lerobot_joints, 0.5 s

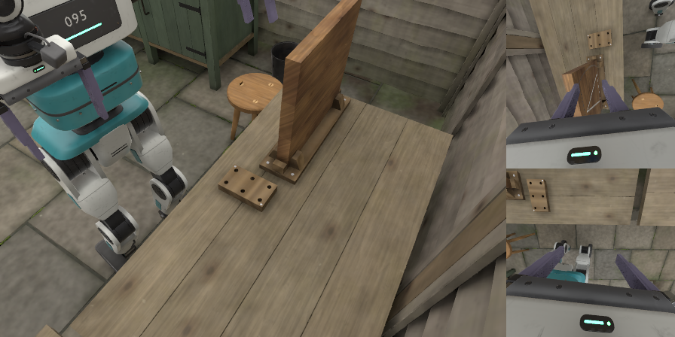R joints 117 46 -83 124 -59 100 -97, 310 -160 1123, 0 0 -100, 0 -100 0, 128. L joints 128 63 -88 114 106 -107 -30, 403 300 1198, 29 4 -96, -95 -13 -29, 56. Torso joints 387. Base. Camera 875 -297 1596, -39 48 -78, 77 64 0
{"right_j1.pos": 116.9, "right_j2.pos": 45.7, "right_j3.pos": -82.9, "right_j4.pos": 124.1, "right_j5.pos": -59.2, "right_j6.pos": 100.3, "right_j7.pos": -97.4, "right_grip.pos": 100, "left_j1.pos": 128.3, "left_j2.pos": 63.0, "left_j3.pos": -87.9, "left_j4.pos": 113.8, "left_j5.pos": 106.4, "left_j6.pos": -107.3, "left_j7.pos": -29.8, "left_grip.pos": 44, "t1.pos": 387.2, "forward.pos": 0.0, "left.pos": 0.0, "turn_left.pos": 0.0}

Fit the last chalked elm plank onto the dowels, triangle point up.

{"done": true}
